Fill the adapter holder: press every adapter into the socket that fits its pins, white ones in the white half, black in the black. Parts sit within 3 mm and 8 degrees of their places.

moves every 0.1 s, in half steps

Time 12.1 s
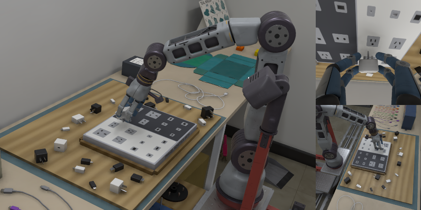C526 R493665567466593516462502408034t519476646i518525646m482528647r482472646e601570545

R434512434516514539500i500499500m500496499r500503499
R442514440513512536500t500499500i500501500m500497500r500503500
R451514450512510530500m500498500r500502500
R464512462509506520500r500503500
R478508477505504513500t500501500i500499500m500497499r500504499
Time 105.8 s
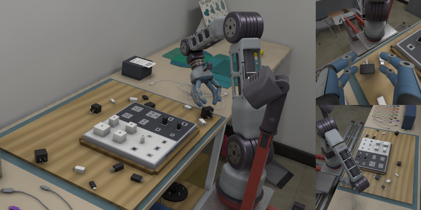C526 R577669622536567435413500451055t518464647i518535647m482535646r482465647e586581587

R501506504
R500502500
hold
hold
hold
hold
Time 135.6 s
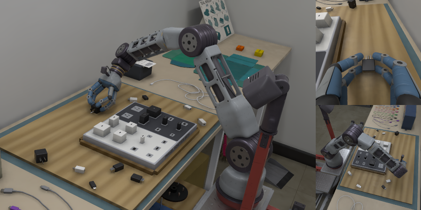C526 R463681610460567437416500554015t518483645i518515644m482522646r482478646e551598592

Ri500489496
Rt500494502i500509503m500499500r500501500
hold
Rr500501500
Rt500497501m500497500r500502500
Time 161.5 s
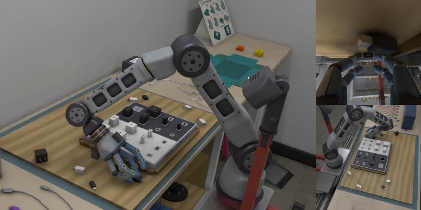C526 R507682506575559469538500593025t518479647i518520646m482522647r482478646e538593535

Rm500495500
Rt500505498i500495498m500494498r500506498
Rt500511496i500484494m500484494r500515495
Ri500483494m500485494r500515495
Rr500511496
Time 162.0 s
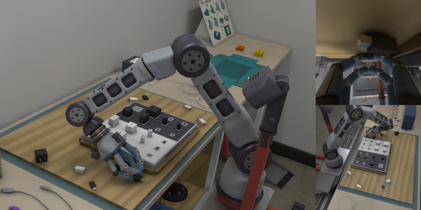C526 R507682506575559470538500593018t518484646i518518646m482506642r482493642e539593535

Ri500485495m500496499r500504499
Rt500507498i500488497m500501501r500500501
Rt500506498i500490497m500503501r500498501
Rt500504499i500492498m500504502r500496501
R500500500t500503499i500495499m500506502r500494502
R500490500t500502499i500496499m500506502r500493502
R500476502m500505502
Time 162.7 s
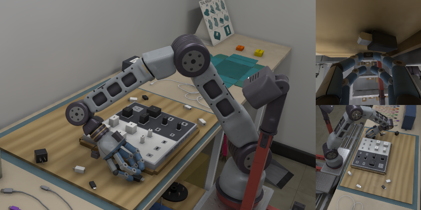C526 R507681506575559469538500593020t518482646i518518646m482513645r482487645e539593535

R504450507500500502500i500497499
R508426515503500505500t500504499i500495498m500500501r500501500
R515410535508502515500m500499500r500501500
R524406556510502522500
R536416578513502530500i500495499
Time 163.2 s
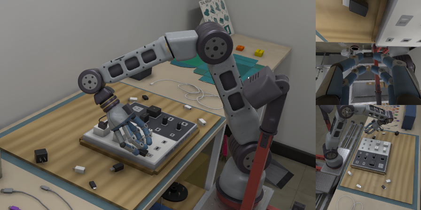C526 R511660516566570472539500592020t518483646i518518646m482514646r482486645e554583539

R542436595517502535500
R546454604518502541500
R547470608519502543500
R548484610521502542500
R548494612523504542500
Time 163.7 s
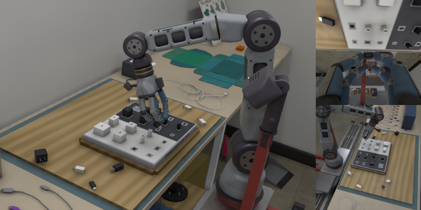C526 R523651544534593484542500591020t518483646i518518647m482514646r482486645e589571545

R548502612523504544500t500502499
R546508612523502544500m500501500r500499501
R546516612525502543500i500495499
R546524612525504543500
R543534607525504541500t500504499i500495498m500499499r500501499
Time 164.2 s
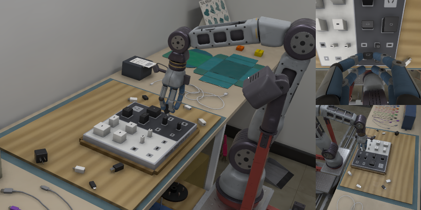C526 R534656575494600504546499589020t518482646i518518647m482514646r482485646e620571538

R539542600524502537500t500505499i500494498m500498499r500502499
R531544583520502530500
R524544562513502521500
R513538538510502514500
R507532519t500503499i500495499m500501501r500499500
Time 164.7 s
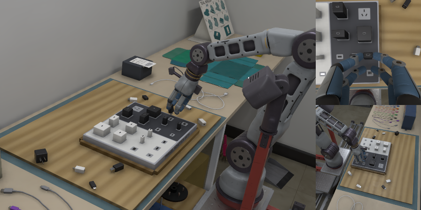C526 R540666592473595516548499588019t518482647i518518646m482513645r482487645e626574527

R502520508503500503500i500496499m500502501r500498500
R501510504t500502499i500497499r500498501
Rm500502501r500498501
R500502500i500497499r500498501
Ri500496499m500501500r500499500
Rt500503499m500499499r500501499
Ri500495498
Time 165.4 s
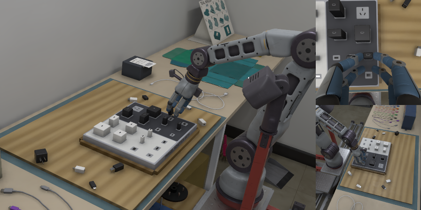C526 R540668593472595517548498588020t518482646i518518647m482515646r482484646e626574527

Rt500504499i500494498m500498499r500502499
hold
hold
R500508500
R498516500498502500500
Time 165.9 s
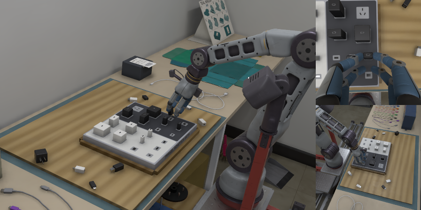C526 R540669593472595517548498588020t518482647i518518646m482513645r482486645e625574527

R498518500
R498514500
R500510500
R500506500
R504504499
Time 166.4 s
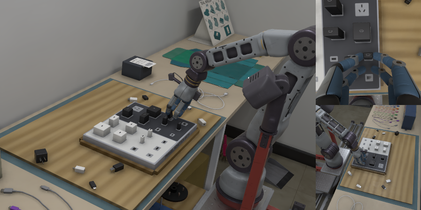C526 R540672593472595517549499587019t518482647i518518646m482513645r482486645e624573528

R505502497
R507502496
R509502496
hold
hold
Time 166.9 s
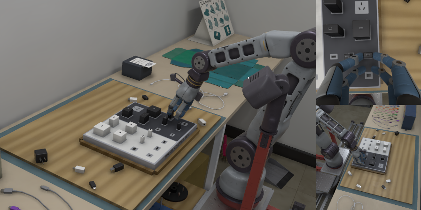C526 R541672592472594517549499587019t518482647i518517646m482513645r482486645e625574526

hold
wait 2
Rt500510497i500486495m500491497r500510497
Rt500519492i500474488m500479490r500522490
Rt500527486i500463479m500470482r500531482
R500502500m500476485r500524485
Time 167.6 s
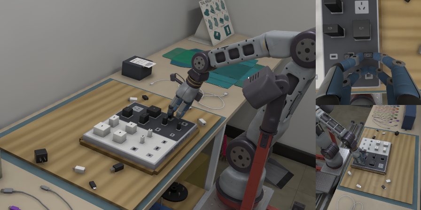C526 R541672592472595517549499587017t518484646i518517646m482505642r482495642e625574527

R500504500t500525488i500465481m500479488r500521488
R500504500t500518493i500473488m500487494r500512494
R500506500
R500508500t500520491i500470485m500484492r500516492
R502508500t500523489i500467483m500480489r500519489
